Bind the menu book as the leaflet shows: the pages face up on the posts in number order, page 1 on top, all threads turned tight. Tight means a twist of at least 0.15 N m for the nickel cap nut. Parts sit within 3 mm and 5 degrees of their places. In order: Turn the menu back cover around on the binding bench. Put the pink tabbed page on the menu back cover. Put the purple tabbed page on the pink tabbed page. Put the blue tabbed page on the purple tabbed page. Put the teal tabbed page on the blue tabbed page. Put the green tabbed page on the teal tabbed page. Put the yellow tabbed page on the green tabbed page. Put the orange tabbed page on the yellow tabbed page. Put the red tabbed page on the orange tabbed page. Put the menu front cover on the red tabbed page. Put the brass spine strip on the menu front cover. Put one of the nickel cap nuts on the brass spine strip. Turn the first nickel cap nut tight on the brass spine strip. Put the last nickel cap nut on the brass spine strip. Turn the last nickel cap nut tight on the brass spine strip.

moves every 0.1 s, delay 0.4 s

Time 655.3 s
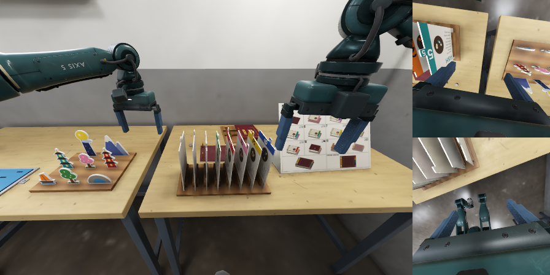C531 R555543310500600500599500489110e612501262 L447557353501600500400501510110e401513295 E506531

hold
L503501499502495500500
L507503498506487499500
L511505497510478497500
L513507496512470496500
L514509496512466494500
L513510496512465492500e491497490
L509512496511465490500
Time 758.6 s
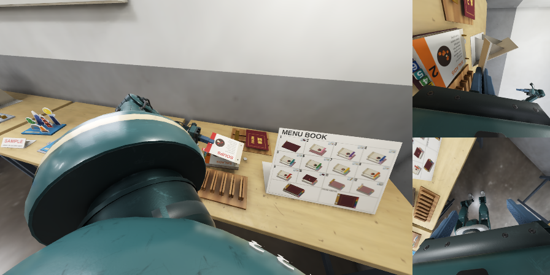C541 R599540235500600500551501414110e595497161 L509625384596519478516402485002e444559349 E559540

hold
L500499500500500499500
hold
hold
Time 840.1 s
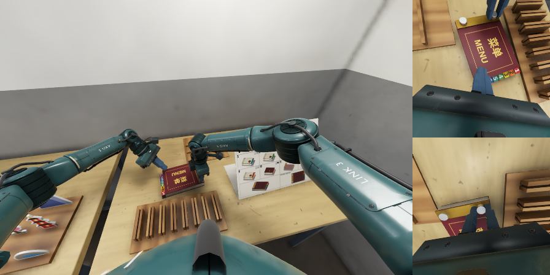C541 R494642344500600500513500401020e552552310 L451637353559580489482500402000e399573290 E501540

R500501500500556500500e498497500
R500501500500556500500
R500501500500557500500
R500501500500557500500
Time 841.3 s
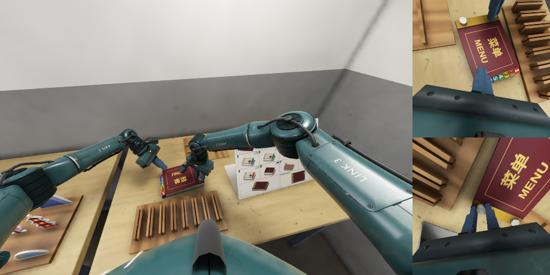C541 R494642344500600500430500572020e550549310 L451638353559580489482500402000e399573290 E501540

R500501500500533500500
R500501500500508500500
R499499501500479500500
R500499500500456500500
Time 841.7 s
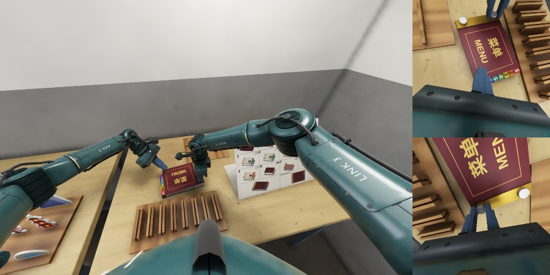C541 R494642344500600500505500600020e549547310 L451638353559580489482500402000e399573290 E501540

R500500500500445500500
R500500500500443500500
R500500500500443500500
R500500500500444500500e501501500
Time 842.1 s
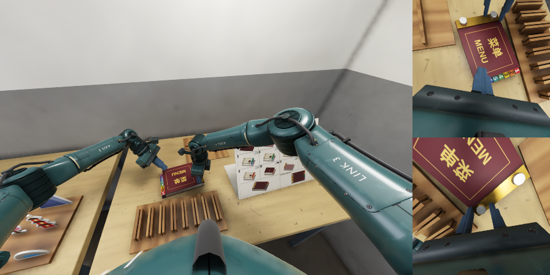C541 R494643344500600500503500600036e549548310 L451638353559580489482500402000e399573290 E501540

R500500500500444500500
R500500500500443500500
R500500500500443500500
R500500500500443500500
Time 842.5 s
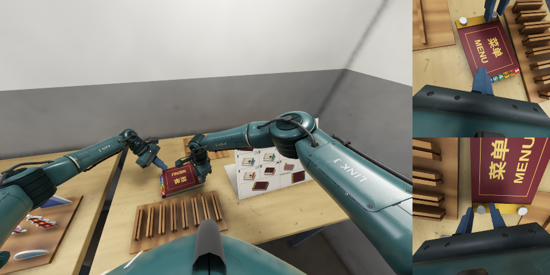C541 R494643344500600500428500569036e550550310 L451638353559580489482500402000e399573290 E501540

R500500500500444500500
R500500500500444500500
R500500500500443501500
R500500500499443501500
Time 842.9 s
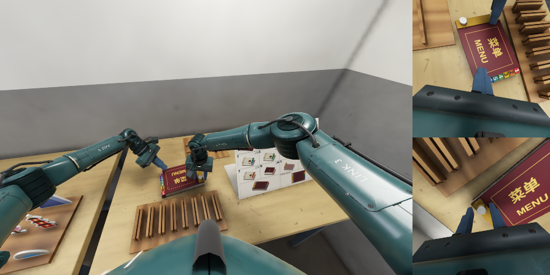C541 R494642344500600500400500493036e551551310 L451637353559580489482500402000e398573290 E501540

R501500500500444500500
R500500500500444500500
R500500500500444500500e499499500
R500500500500443500500
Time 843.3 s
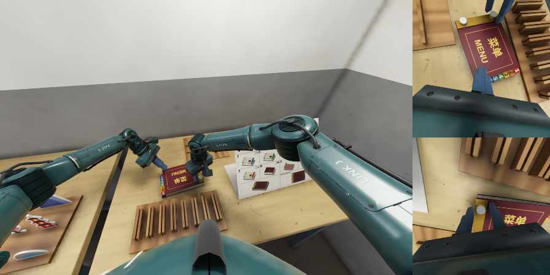C541 R494642344500600500438500422036e552552310 L451637353559580489482500402000e398573290 E501540

R500500500500443500500
R500501500500444500500
R500500501500444500500
R500500500500443500500
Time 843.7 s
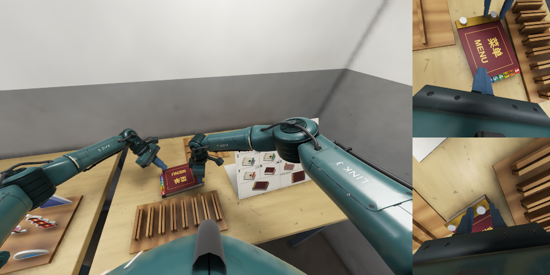C541 R495642344500600500516500401036e552553310 L451637353559580489482500402000e399573290 E501540

R500500500500443500500
R500500500500444500500
R500500500500444500500
R500500500500444500500
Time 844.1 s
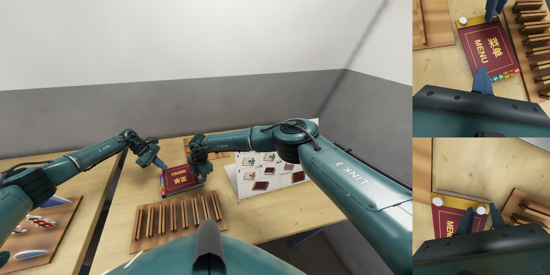C541 R494642344500600500584500445036e553554310 L451637353559580489482500402000e399573290 E501540

R500500500500443500500
R500500500500447500500
R500500500500466500500
hold
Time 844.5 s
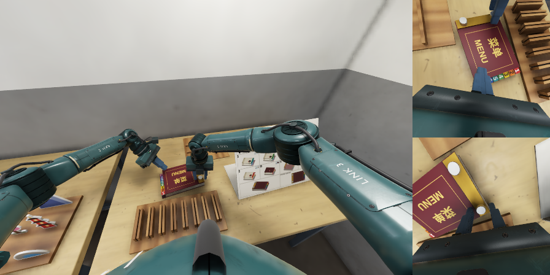C541 R494643344500600500597500525036e553555310 L451637353559580489482500402000e399573290 E501540

hold
hold
R501500500500501500464
R501500500500505500500
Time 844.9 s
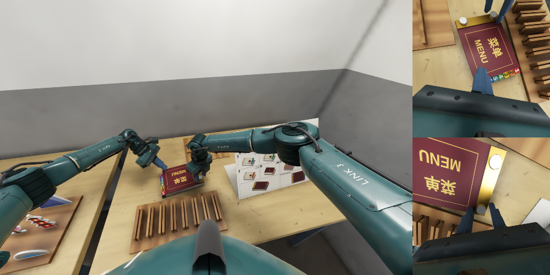C541 R494642344500600500565500576036e553555309 L451637353559580489482500402000e399573290 E501540

R500500500500523500500e497496501
R500500500500544500500
R500500501500554500500
R500500501500556500500
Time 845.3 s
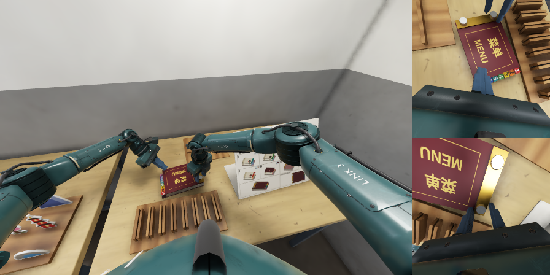C541 R495642344500600500567500574025e554555310 L451637353559580489482500402000e399573290 E501540

R500500501500557500500
R500500501500557500500
R500500501500556500500
R501500500500557500500
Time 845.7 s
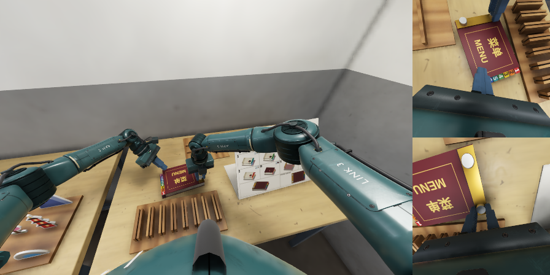C541 R494642344500600500599500512020e553554310 L451637353559580489482500402000e399573290 E501540

R501500500500557500500
R500500500500556500500
R500500500500556500500e496496501
R500500500500557500500
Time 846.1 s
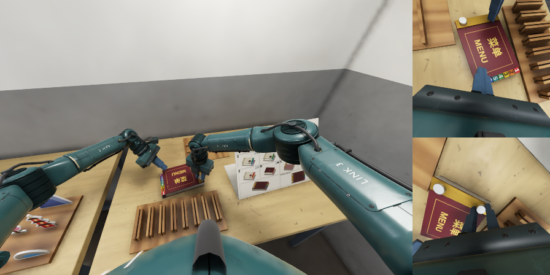C541 R494642344500600500575500434020e553554310 L451637353559580489482500402000e399573290 E501540

R500500499500557500500
R500500499500557500500
R500500499500557500500
R500500499500556500500
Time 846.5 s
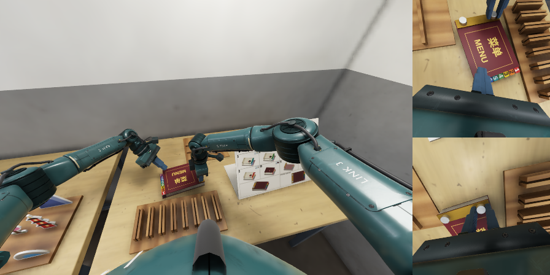C541 R494642344500600500502500400020e552553310 L451637353559580489482500402000e399573290 E501540

R500500499500556500500
R500500499500556500500
R499501499500557500500e496495500
R499501499500557500500
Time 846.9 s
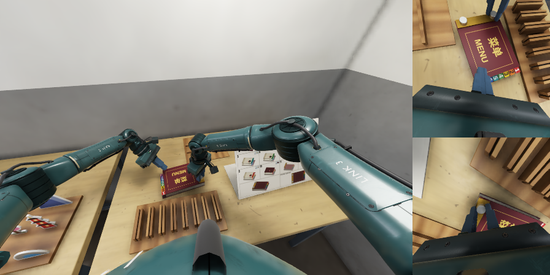C541 R494642344500600500428500431020e552552310 L451637353559580489482500402000e399573290 E501540

R499501499500556500500
R499501499499556500500
R499501499500556500500
R498501500500557500500
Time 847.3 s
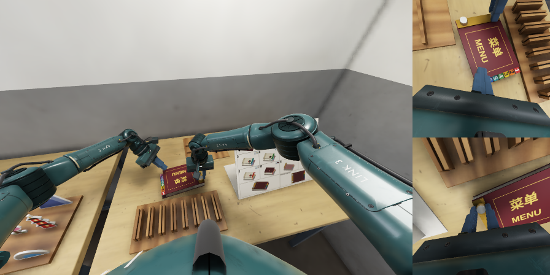C541 R494643344500600500400500497020e551551310 L451637353559580489482500402000e398573290 E501540

R498501500500557500500
R498501500500556500500
R499501500500557500500
R499501500500553500516
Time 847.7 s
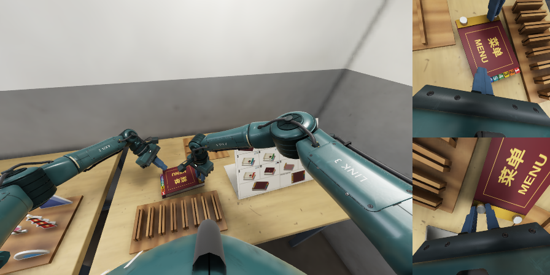C541 R495643344500600500438500578020e550549310 L451638353559580489482500402000e399573290 E501540

R499501500500533501500e497494500
R499500501500508501500
R500499501500479500500
R500500500500456500500
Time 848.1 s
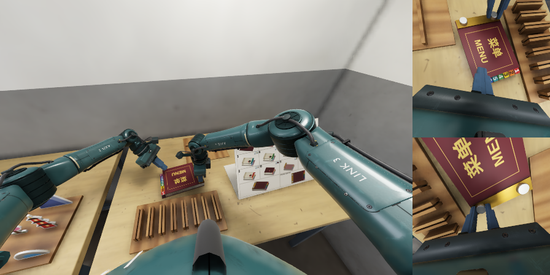C541 R494643344501600500514500599021e549548310 L451638353559580489482500402000e399573290 E501540

R500500500500445500500
R500500500500443500500
R500500500500444500500
R501500501500444500500
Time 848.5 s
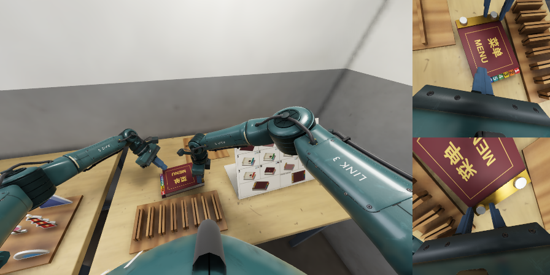C541 R494642344500600500492500600036e548547310 L451637353559580489482500402000e398573290 E501540

R501500501500444500500
R500500500500443500500
R500500500500443501500
R500500500500444501500
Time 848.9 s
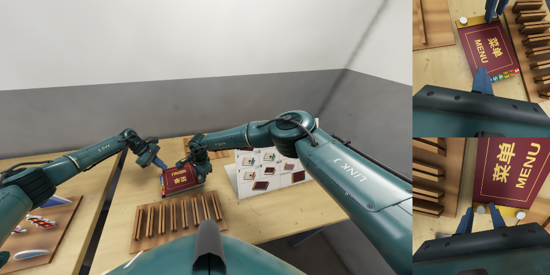C541 R494642344500600500421500562036e550549310 L451637353559580489482500402000e398573290 E501540

R500500500500444500500
R500500500500443500500
R500500500500444500500
R500500500500444500500
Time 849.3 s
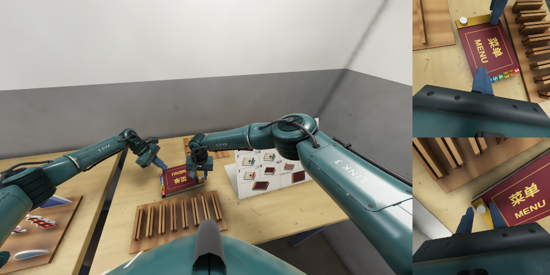C541 R494642344500600500401500483036e551551310 L451637353559580489482500402000e398573290 E501540

R500500500500443500500e499499500
R500500500500443500500
R500500500500444501500
R500500500500444501500
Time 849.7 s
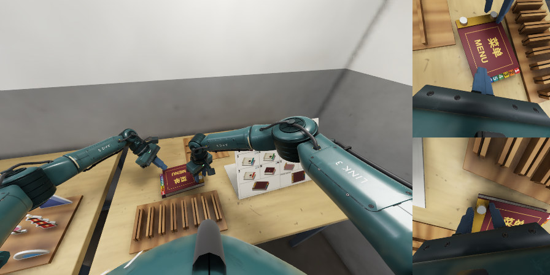C541 R494642344500600500446500416036e552553310 L451637353559580489482500402000e398573290 E501540

R500500500500443500500
R500500500500443500500
R500500500500443500500
R500500500500444500500
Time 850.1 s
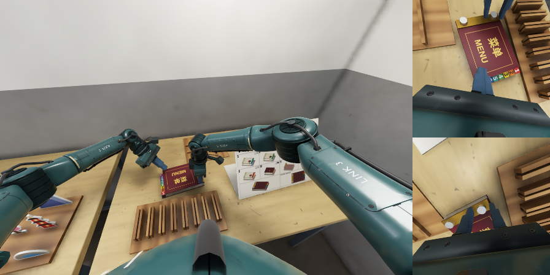C541 R494643344500600500526500403036e552553310 L451638353559580489482500402000e399573290 E501540

R500500500500444500500
R500500501500444500500
R500500500500443500500
R500500500500443500500
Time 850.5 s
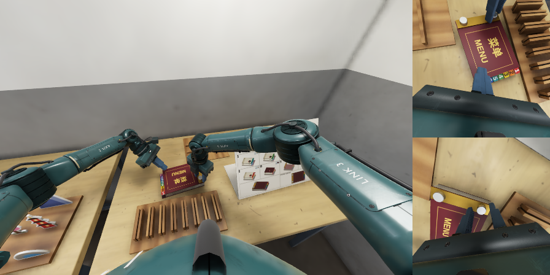C541 R494643344500600500589500454036e553554310 L451638353559580489482500402000e399573290 E501540

R501500500500444500500
R501500500500448500500e498498501
R500501500500466500500
hold
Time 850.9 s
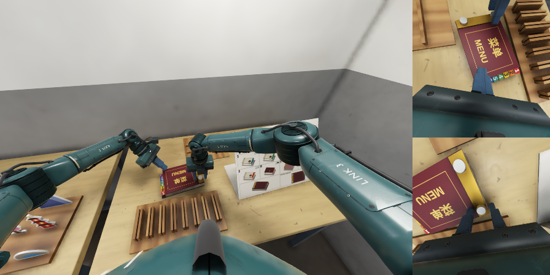C541 R494643344500600500594500535036e553555310 L451638353559580489482500402000e399573290 E501540

R500500500
hold
hold
hold
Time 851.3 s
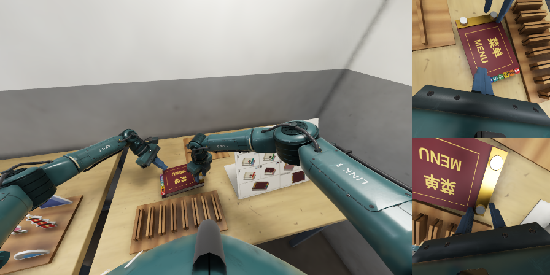C541 R495643344500600500565500576036e553555310 L451638353559580489482500402000e399573290 E501540

R500499499500500500464 L500504500
R500499499500504500500 L500508500
R500500500500524500500 L500510500
R500500500500544500500 L500510500
R500500500500554500500 L500508500
R500500500500556500500 L500505500
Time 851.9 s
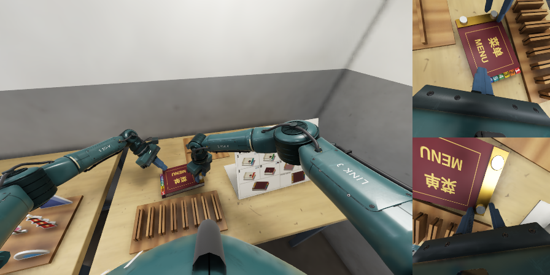C541 R495642344500600500567500574025e553554310 L451639353559580489482500402000e399573290 E501540

R500500500500557499500 L500503500
R500500500500557499500 L500503500
R500500500500557500500
R501500500500556500500
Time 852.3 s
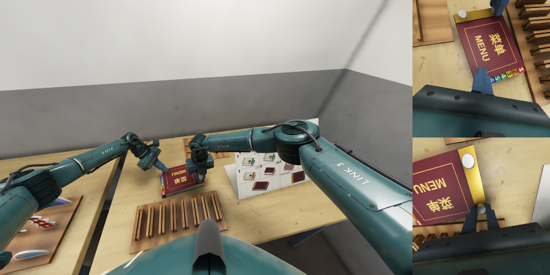C541 R494642344500600500599500512020e553554310 L451642353559580489482500402000e401575291 E501540

R501500500500556500500
R501501500500557500500e497496501
R501501500500557500500 L500501500500500500500
R501501500500556500500
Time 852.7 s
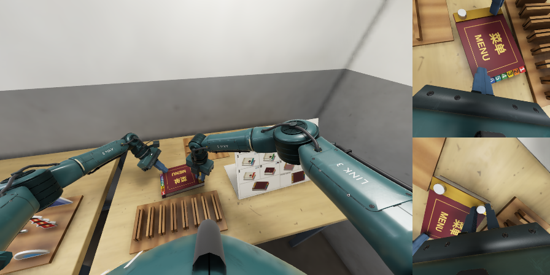C541 R494642344500600500575500434020e553554310 L451643353559580489482500402000e401575291 E501540

R501501500500556499500
R501501500500557499500
R501501500500557500500
R501501499500556500500
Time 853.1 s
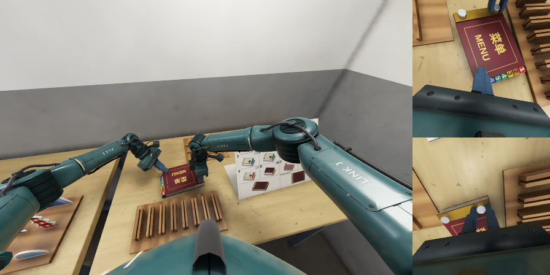C541 R494643344500600500502500400020e552553310 L451643353560580489482500402000e401575291 E501540

R501501499500556500500
R500501499499557500500
R500501499499557500500e497495500
R500501499499556500500
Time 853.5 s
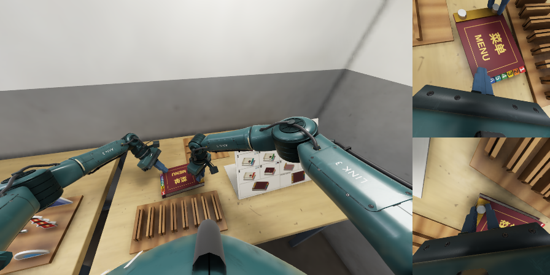C541 R494643344500600501428500431020e552552310 L451643353560580489482500402000e401575291 E501540

R500501499500557500500
R500501499500557500500
R499501499499557500500
R499501499499557500500
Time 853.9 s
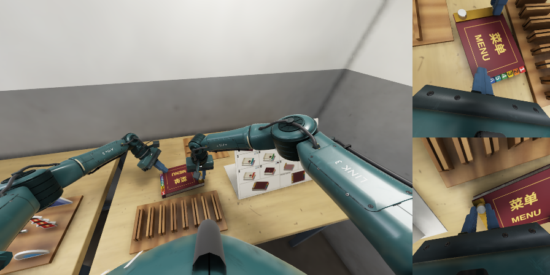C541 R494643344500600500400500496020e551551310 L451643353559580489482500402000e401575291 E501540

R499501499500556500500
R499501499500556500500
R499501500500557500500
R499501500500553500516
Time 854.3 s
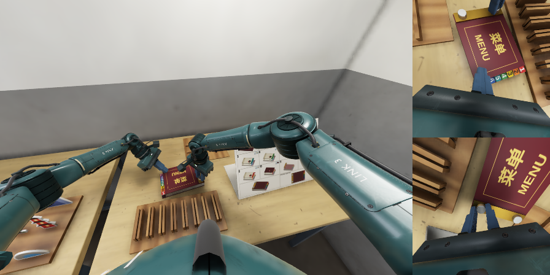C541 R494643344500600500430500572020e550550310 L451643353559580489482500402000e401575291 E501540

R499501500500533500500
R499501500500508500500
R500500501500479500500
R500499501500456500500
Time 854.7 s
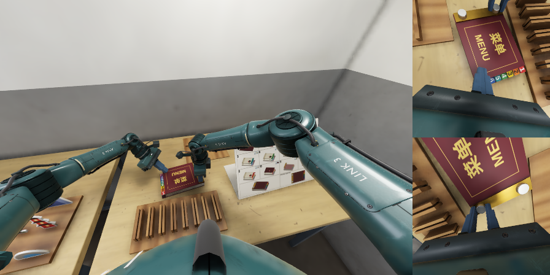C541 R494643344500600500514500599020e549548310 L451643353559580489482500402000e401575291 E501540

R500500501500445500500e501502500
R500500500500443500500
R500500500500443500500
R500500500500444500500
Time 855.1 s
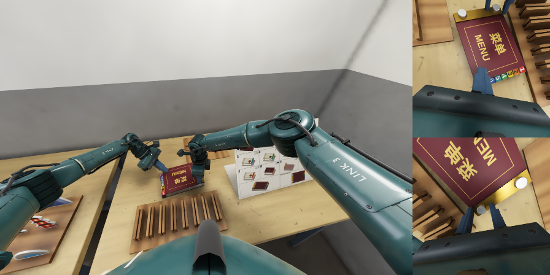C541 R494643344500600500493500600036e549549310 L451643353559580489482500402000e401575291 E501540

R500500500499444500500
R500500500500444500500
R500500500500443501500
R500501500500443500500
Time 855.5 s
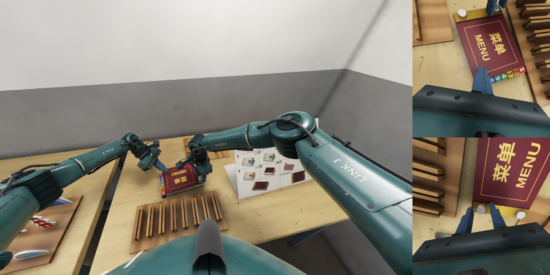C541 R494643344500600500421500561036e550550310 L451643353559580489482500402000e401575291 E501540

R500501500500444500500
R500500500500444500500
R501500501500444500500
R500500501500443500500
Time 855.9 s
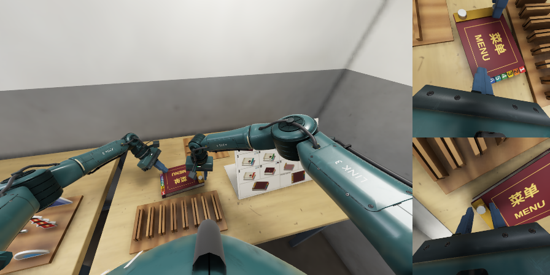C541 R494643344500600500401500483036e551552310 L451643353559580489482500402000e401575291 E501540

R500500500500443500500e501500500
R500500500500444500500
R500500500499444500500
R500500500499443500500
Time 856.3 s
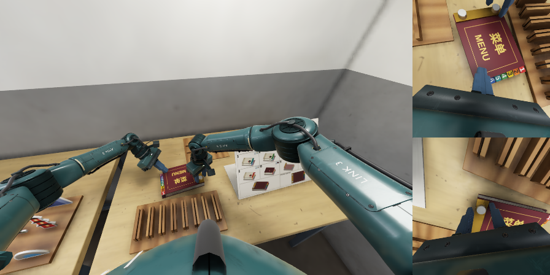C541 R494643344500600500446500416036e552553310 L451643353559580489482500402000e401575291 E501540

R500500500500443500500
R500500500500444501500
R500500500500444500500
R500500500500443500500
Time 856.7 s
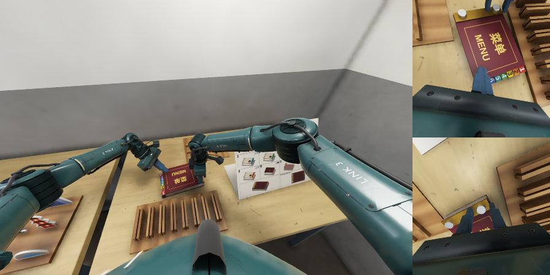C541 R495643344500600500526500403036e552554310 L451643353559580489482500402000e401575291 E501540

R499500500500443500500
R500501500500444500500e500499500
R500501500500444500500
R500500500500443500500
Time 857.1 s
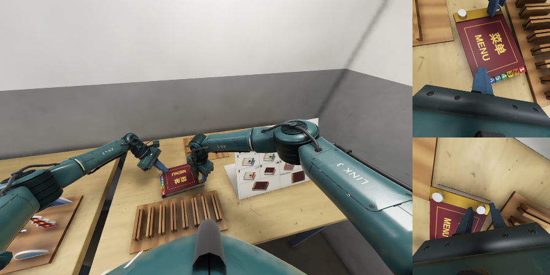C541 R494643344500600500589500454036e553554310 L451643353559580489482500402000e401575291 E501540

R500500501500443500500
R500500500500447500500
R500500500500467500500
hold
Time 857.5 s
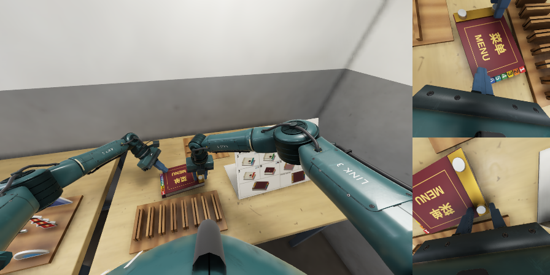C541 R494643344500600500594500535036e553554310 L451643353559580489482500402000e401575291 E501540

hold
R500500500500500500500
hold
R500500500500500500464
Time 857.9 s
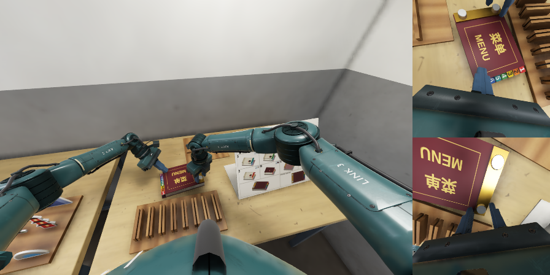C541 R494642344500600500565500576036e553555310 L451643353559580489482500402000e401575291 E501540

R501500501
R501500501500505500500
R500501501500524500500
R500501501500543500500
R500501501500553500500
R500501501500556500500e496497501
